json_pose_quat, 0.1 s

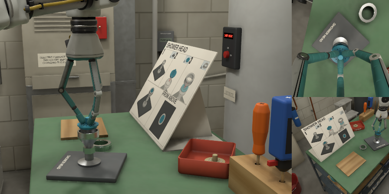R 534 -329 961, 0 0 -100, 98 -21 0, 7, tips 0 -9 199, 8 5 199, -9 6 199. Camera 403 -1213 1212, 29 93 -22, 95 -30 0
{"arm": {"position": [0.534, -0.329, 0.961], "rotation": [0.002, 0.777, 0.629, -0.002], "gripper": 0.007, "thumb": [0.000, -0.009, 0.199], "index": [0.008, 0.005, 0.199], "middle": [-0.009, 0.006, 0.199]}}

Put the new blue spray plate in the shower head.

{"arm": {"position": [0.535, -0.329, 0.959], "gripper": 0.008, "thumb": [0.000, 0.005, 0.194], "index": [-0.012, -0.007, 0.189], "middle": [0.011, -0.006, 0.189]}}
